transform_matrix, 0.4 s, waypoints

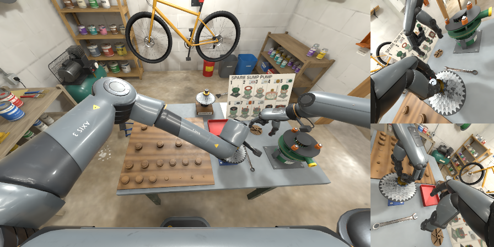R 504 -357 208, 0 -1 -100, 61 80 -1, 50, tips 16 1 124, 28 91 125, 6 44 75, -13 40 66. L 445 -234 174, 1 0 -100, -78 62 -1, 15, tips 21 -31 123, 25 -64 125, 6 -61 124, -14 -43 56. Base. Head 0 50. Camera 128 1 704, 64 0 -77, 0 -100 0
right matrix: -0.795 0.606 -0.003 0.504 0.606 0.795 -0.008 -0.357 -0.002 -0.009 -1.000 0.208; gripper: 0.050; thumb: 0.016 0.001 0.124; index: 0.028 0.091 0.125; middle: 0.006 0.044 0.075; ring: -0.013 0.040 0.066
left matrix: -0.623 -0.782 0.010 0.445 -0.782 0.623 0.000 -0.234 -0.006 -0.008 -1.000 0.174; gripper: 0.015; thumb: 0.021 -0.031 0.123; index: 0.025 -0.064 0.125; middle: 0.006 -0.061 0.124; ring: -0.014 -0.043 0.056
base: 0.000 0.000 0.000
head: -0.001 0.880

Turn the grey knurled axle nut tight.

right matrix: -0.795 0.607 -0.003 0.504 0.607 0.795 -0.008 -0.357 -0.002 -0.008 -1.000 0.208; thumb: 0.017 0.002 0.124
left matrix: -0.685 -0.728 0.006 0.444 -0.728 0.685 0.000 -0.235 -0.004 -0.004 -1.000 0.174; gripper: 0.000; thumb: 0.019 -0.062 0.109; index: 0.024 -0.048 0.118; middle: 0.006 -0.048 0.117; ring: -0.013 -0.043 0.057
base: 0.000 0.000 -0.001
head: -0.003 0.880
